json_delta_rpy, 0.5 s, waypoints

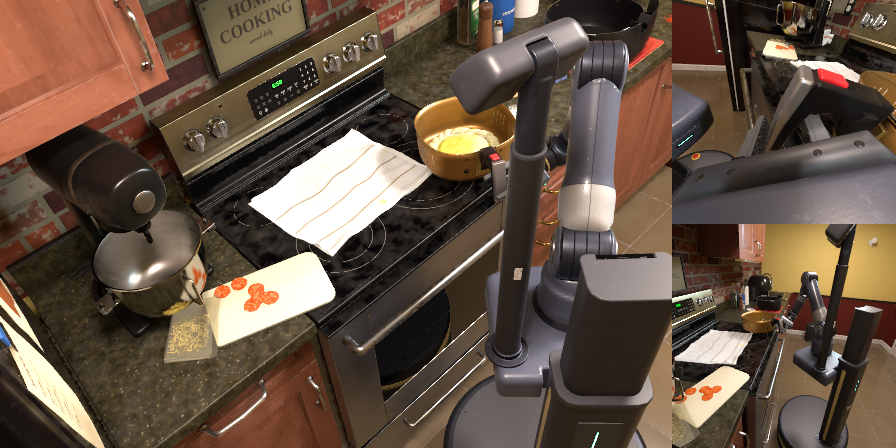R 359 139 987, -37 89 -27, 77 46 44, 49. Camera -771 302 2010, 70 16 -70, 8 -99 -14

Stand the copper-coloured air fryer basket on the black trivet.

{"arm": {"position": {"x": 0.1, "y": -0.1, "z": -0.6}, "rotation": {"roll": 0.3, "pitch": -0.3, "yaw": 0.0}, "grip": 0.56}}
